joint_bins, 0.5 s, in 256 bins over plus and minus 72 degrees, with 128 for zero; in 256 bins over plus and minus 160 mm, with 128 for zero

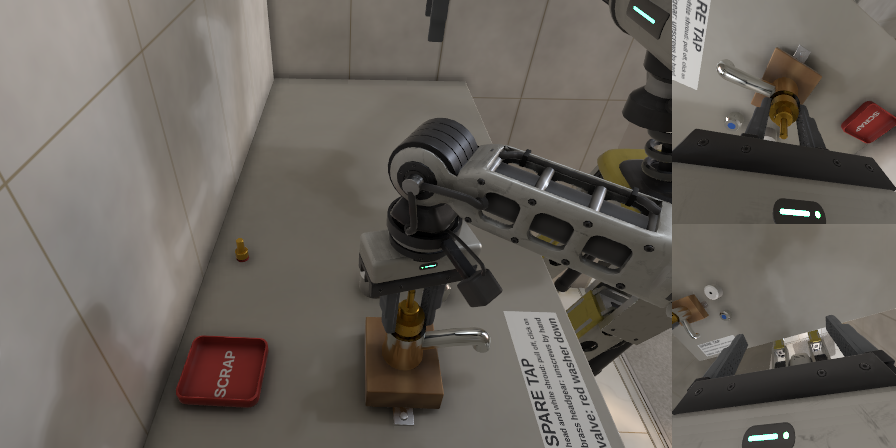R joints 118 12 -89 85 117 -99 75, 402 2 322, 0 0 -100, 0 -100 0, 110. L joints 63 71 -62 100 83 -94 -43, 419 386 107, 0 -1 -100, 94 35 0, 36. Torso joints 435. Base. Camera 463 725 526, 9 -76 -64, -99 -12 0

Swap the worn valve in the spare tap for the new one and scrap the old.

128 128 128 128 128 128 128 255 126 128 130 128 127 128 232 52 129 128 128 128
